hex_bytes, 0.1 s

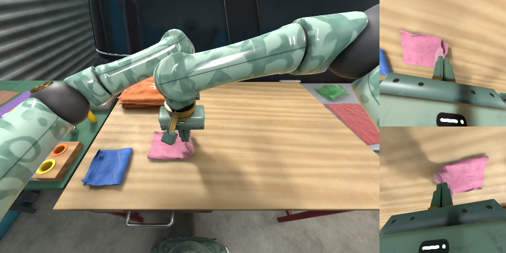R -15 326 240, 4 100 8, -100 4 1, 2. L -19 325 344, 6 99 -9, 100 -6 0, 2. Base. Head 0 49. Camera 1251, 0 75 66, 100 0 0

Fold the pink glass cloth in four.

8078528118127FE7FFFFF8057B48147C2807804FFF800800800800800
